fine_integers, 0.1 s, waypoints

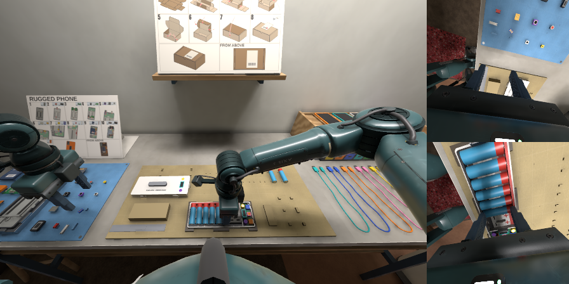R 339 -39 41, 0 0 -100, 100 1 0, 53. L 334 376 140, 0 0 -100, 100 1 0, 53. Base. Head 0 38. Camera 113 0 497, 79 0 -61, 0 -100 0
33892,-3901,4118,22108,22296,35,5320,33441,37571,14027,22064,22312,-5,5318,0,0,0,-5,6613

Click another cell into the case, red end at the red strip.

33896,-3900,2318,22159,22255,-4,5320,33591,37602,13957,21948,22417,-81,5318,2,12,2,15,6600
